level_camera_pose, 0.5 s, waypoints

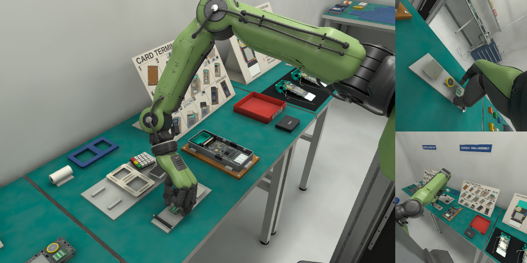R -52 599 533, -22 94 -27, 78 0 -63, 23, tips 15 20 125, 15 73 125, 6 43 74, -10 40 66. Base. Camera 1443, 0 57 82, 100 0 0
R487650383478594473578500437023t500500500i500500500m500500500r500500500 B500500500

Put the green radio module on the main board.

R487651383478594473578500437023
